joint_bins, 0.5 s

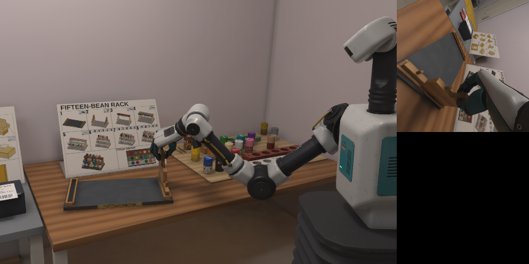R joints 43 12 97 -4 -90 -28, 605 -375 128, 13 -51 -85, 98 22 2, 9, tips 14 33 124, 23 57 126, 6 57 125, -10 43 56, -22 42 51. Torso joints 290. Base. Camera 515 941 612, -3 -96 -28, -100 2 4

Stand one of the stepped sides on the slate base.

127 135 125 139 129 134 0 128 128 128 128 128 128 128 128 128 128 128 128 128 128 128 128 128 128 128
